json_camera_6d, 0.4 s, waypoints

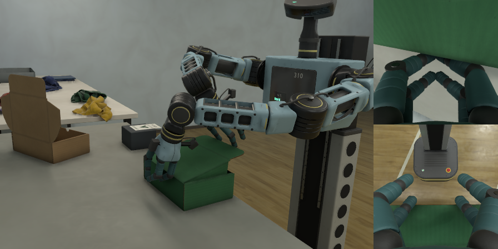R 136 38 1068, 49 72 49, 52 22 -83, 60, tips 19 -38 131, 19 38 131, -19 38 131, -19 -38 132. L -87 141 941, -35 81 47, 42 58 -70, 0, tips 19 7 130, 19 -7 130, -19 -7 130, -19 6 130. Base. Camera 1210, 2 -97 -24
{"right": {"position": [0.136, 0.038, 1.068], "rotation": [0.704, -0.657, 0.268, 0.518, 0.218, -0.827], "gripper": 0.060, "thumb": [0.019, -0.038, 0.131], "index": [0.019, 0.038, 0.131], "middle": [-0.019, 0.038, 0.131], "ring": [-0.019, -0.038, 0.132]}, "left": {"position": [-0.087, 0.141, 0.941], "rotation": [0.842, 0.046, 0.538, 0.415, 0.581, -0.700], "gripper": 0.000, "thumb": [0.019, 0.007, 0.130], "index": [0.019, -0.007, 0.130], "middle": [-0.019, -0.007, 0.130], "ring": [-0.019, 0.006, 0.130]}, "base": [0.000, 0.000, 0.000]}

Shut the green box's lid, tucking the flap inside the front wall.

{"right": {"position": [0.125, 0.047, 1.064], "rotation": [0.786, -0.499, 0.364, 0.519, 0.215, -0.827], "gripper": 0.060, "thumb": [0.019, -0.038, 0.131], "index": [0.019, 0.038, 0.131], "middle": [-0.019, 0.038, 0.131], "ring": [-0.019, -0.038, 0.131]}, "left": {"position": [-0.088, 0.142, 0.941], "rotation": [0.842, 0.046, 0.537, 0.415, 0.581, -0.700], "gripper": 0.000, "thumb": [0.019, -0.010, 0.120], "index": [0.019, 0.019, 0.114], "middle": [-0.019, 0.019, 0.114], "ring": [-0.019, -0.020, 0.114]}, "base": [0.000, 0.000, 0.000]}
